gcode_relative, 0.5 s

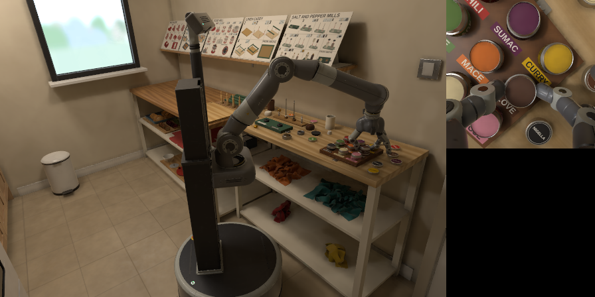R 686 -31 54, 9 26 -96, 97 -25 3, 37, tips 0 -31 175, 30 95 176, 0 28 177, -30 95 176. Base. Camera 3 -1243 675, 2 91 -42, 100 -5 -8

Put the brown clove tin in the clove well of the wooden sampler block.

G91 G1 X-0.5 Y-3.7 Z-10.6 A6.2 B-1.8 C-0.1 S21.3
